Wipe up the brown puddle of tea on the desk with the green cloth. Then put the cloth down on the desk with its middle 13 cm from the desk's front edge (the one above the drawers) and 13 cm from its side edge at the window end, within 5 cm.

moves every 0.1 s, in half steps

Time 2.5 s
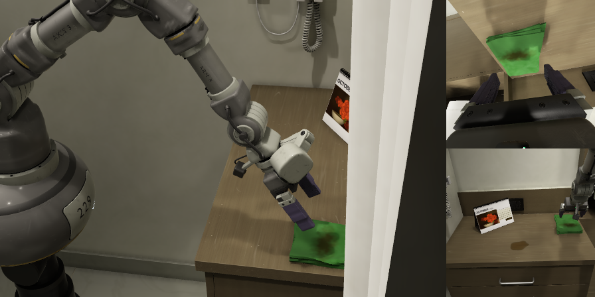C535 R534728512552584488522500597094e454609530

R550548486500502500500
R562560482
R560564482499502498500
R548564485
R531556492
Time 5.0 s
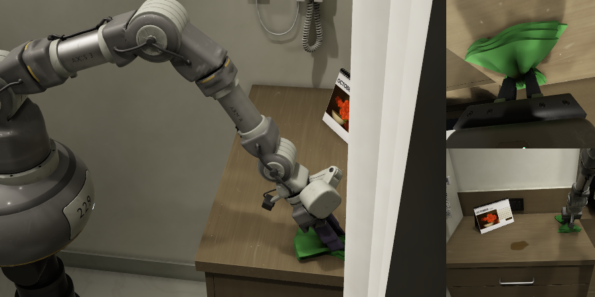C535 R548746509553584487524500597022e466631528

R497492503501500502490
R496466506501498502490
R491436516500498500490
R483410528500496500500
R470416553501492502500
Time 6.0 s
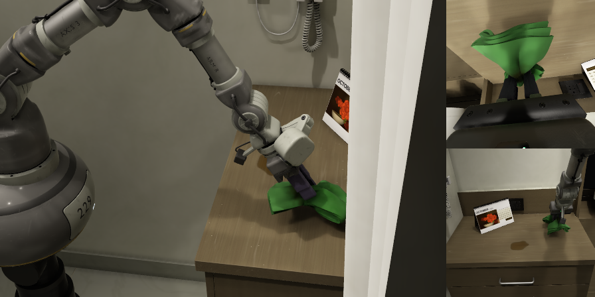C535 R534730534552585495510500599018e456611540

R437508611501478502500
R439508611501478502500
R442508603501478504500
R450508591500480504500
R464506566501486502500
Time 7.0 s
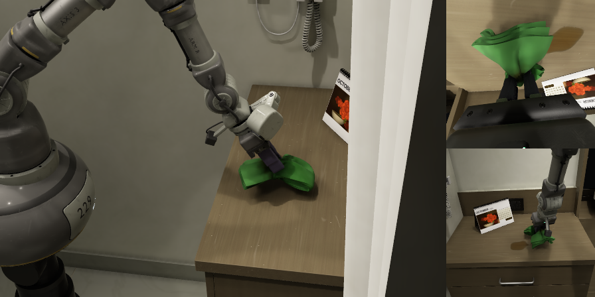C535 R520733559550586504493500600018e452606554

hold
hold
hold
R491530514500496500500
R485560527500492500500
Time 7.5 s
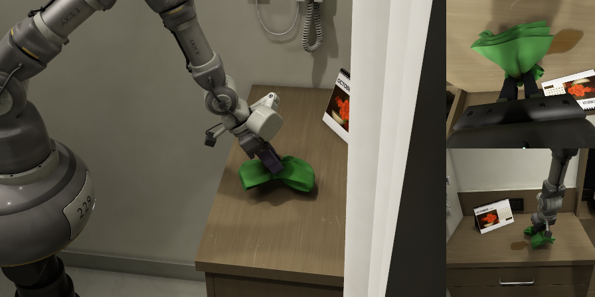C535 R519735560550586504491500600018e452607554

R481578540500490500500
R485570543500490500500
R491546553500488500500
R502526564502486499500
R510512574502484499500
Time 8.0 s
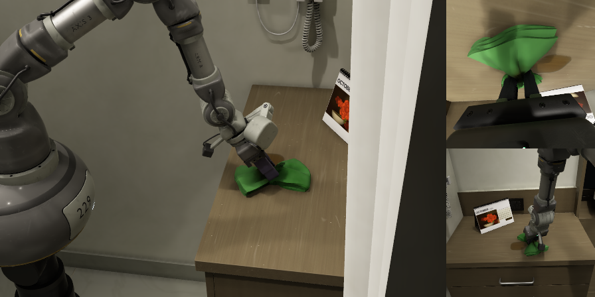C535 R517746571551586508483501599018e457616560

R514512578503484501500
R515510580503484501500
R516510582503484501500
R516510584502484499500
R516510584502484499500
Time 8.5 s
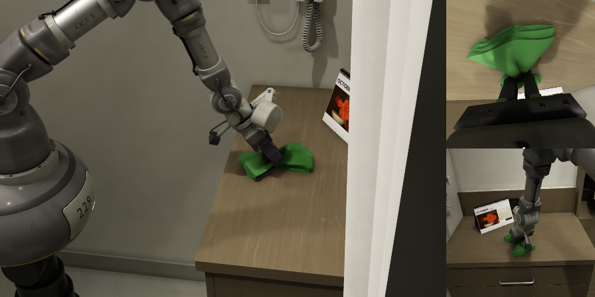C535 R521746587550585513473501596018e456619569

R515510585503486501500
R509510581503486501500
R490510556503488501500
R468510523
R461510483501500504500
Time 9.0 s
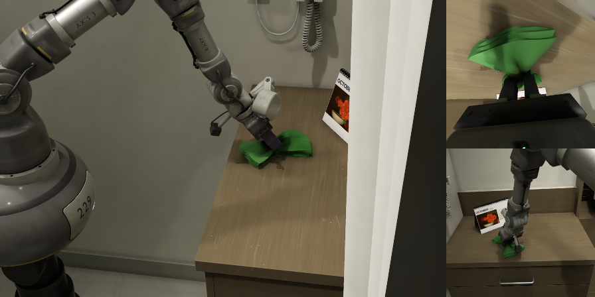C535 R520746599550585517466501594018e455621576

R465510451500506506500
R476510430500510506500
R481508419500512504500
R482508417500514504500
R482508417498514505500
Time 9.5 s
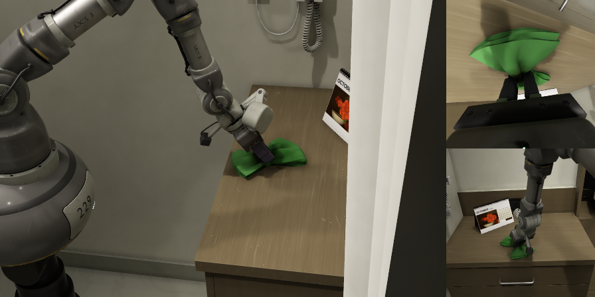C535 R515746585550585514473499596018e456617568

R483508414498516505500
R483508414497516503500
R484502416497516503500
R485494420497516503500
R491474428499516503500
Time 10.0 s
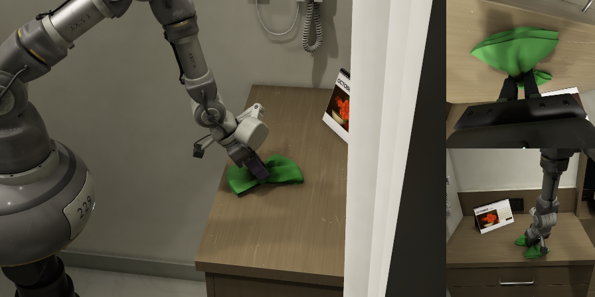C535 R511745568550586508484500599018e457614559

R495452435499516503500
R497440428501518502500
R498438415500520500500
R498454404500522500500
R500472408500520500500
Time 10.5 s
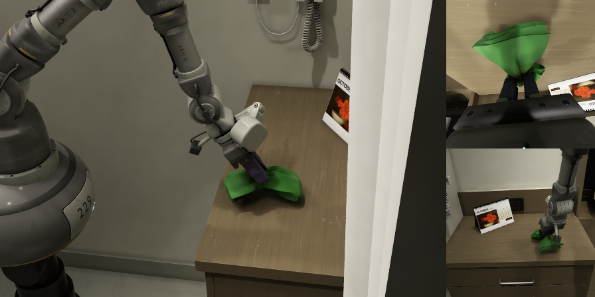C535 R511734550550587502497500600018e451605549

R499488438500516500500
R501496470
hold
R500498500
hold
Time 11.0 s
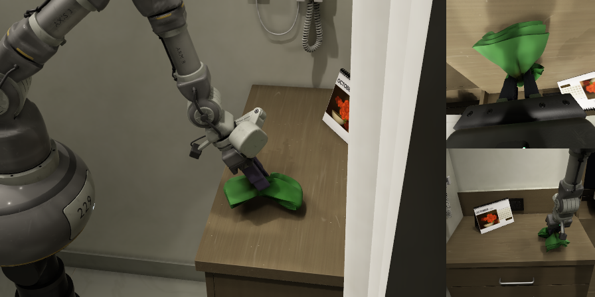C535 R511733544550587499502500600018e450604545

hold
hold
R500500500500502500500
hold
hold
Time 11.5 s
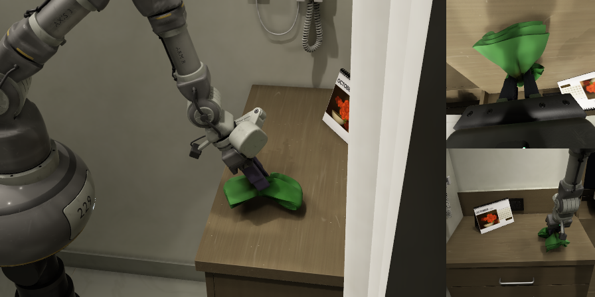C535 R511733544550587499502500600018e450604545

hold
hold
hold
hold
hold
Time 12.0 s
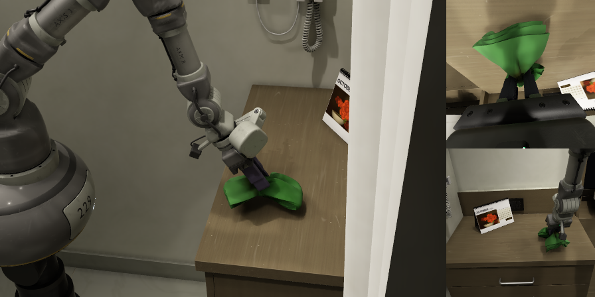C535 R511733544550587499502500600018e450604546

hold
R498502475500508500500
R499506449500514500500
R498520432500516500500
R498534432500516500500
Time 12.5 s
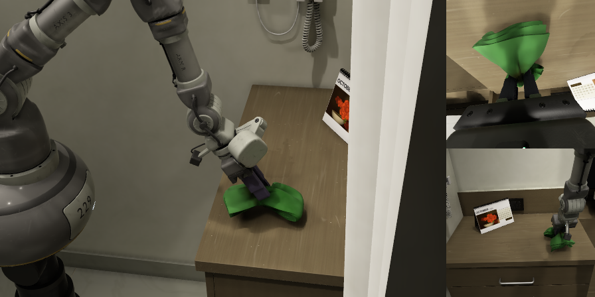C535 R511735536550587496509500600018e451605542

R498548447500512500500
R500552463500510500500
R500548478
R499538487
R497522493
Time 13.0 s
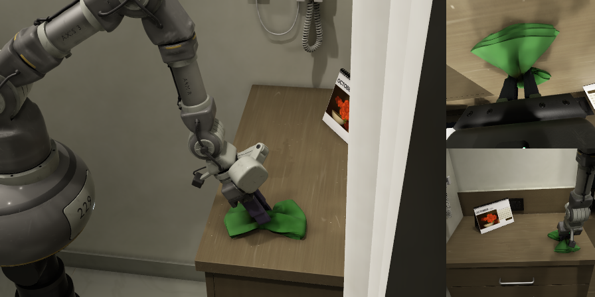C535 R511745529549587493514500599018e457613537

hold
hold
R499504498498504501500
hold
R500504500
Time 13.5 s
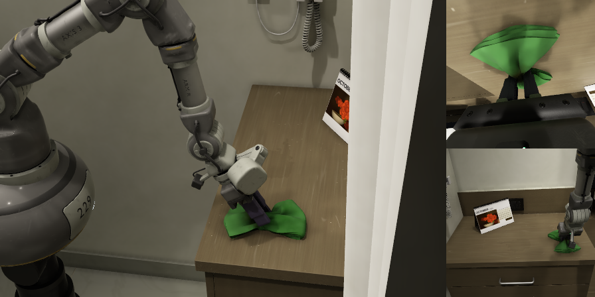C535 R511746529549587493515500599018e458614538

hold
R500504500500500500540
R499504498500498500540
R499504498500500500540
R499504498501500502540
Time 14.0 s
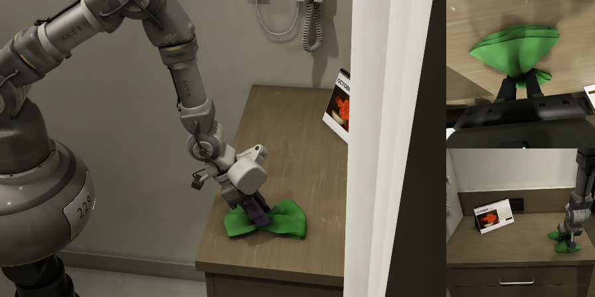C535 R511746529550587493514500599033e458614537

R500504500501502502540
R500500500500500500540
R500498500500500500536
hold
hold
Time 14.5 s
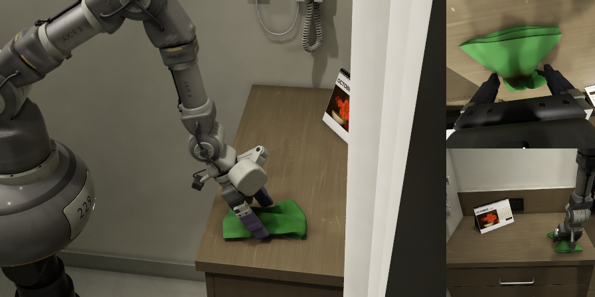C535 R511746529549587493514500599094e458614537

hold
R500496500
R500476500
R498450501
R490422502
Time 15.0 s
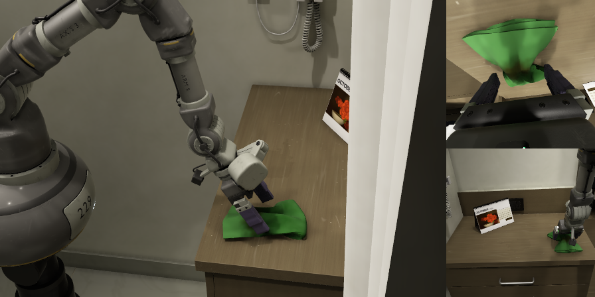C535 R511741529549587493514500599094e456611537

R480406504
R470400506
R464400506
R464412506
R467428504
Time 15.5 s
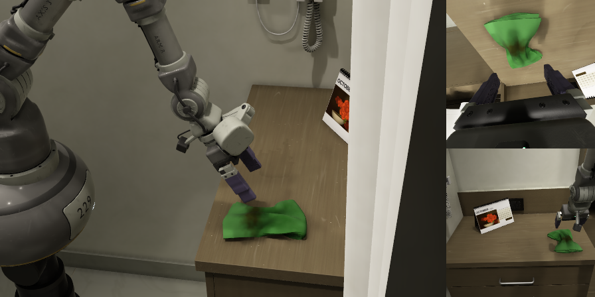C535 R504720530549587493514500599094e441594539

R480456504
hold
hold
hold
hold
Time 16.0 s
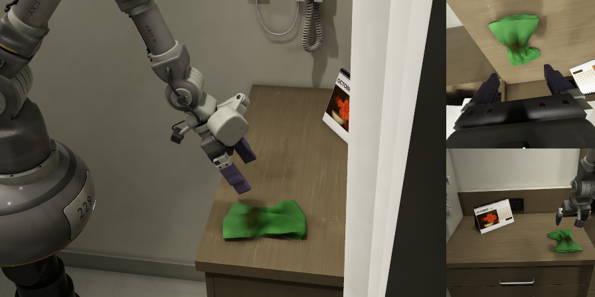C535 R502716530549587493514500599094e435590539

hold
hold
hold
hold
hold
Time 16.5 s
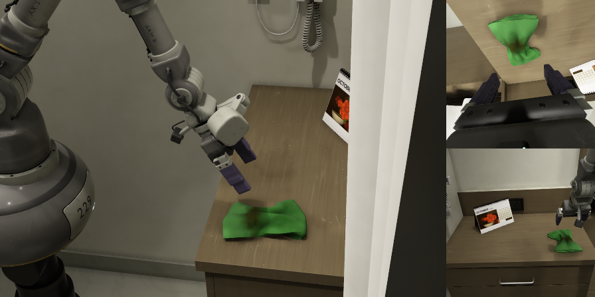C535 R502716530549587493514500599094e435590539

hold
hold
hold
hold
hold
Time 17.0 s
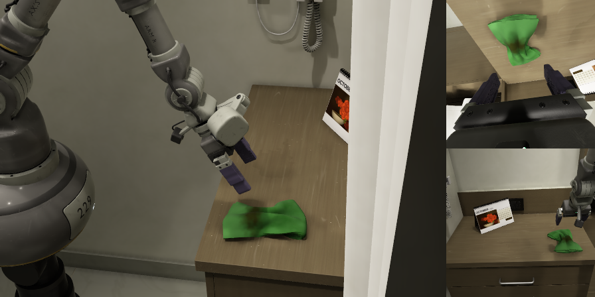C535 R502716530549587493514500599094e435590539

hold
hold
hold
hold
hold
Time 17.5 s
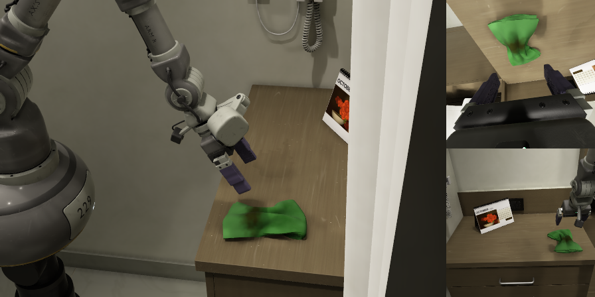C535 R502716530549587493514500599094e435590539

done
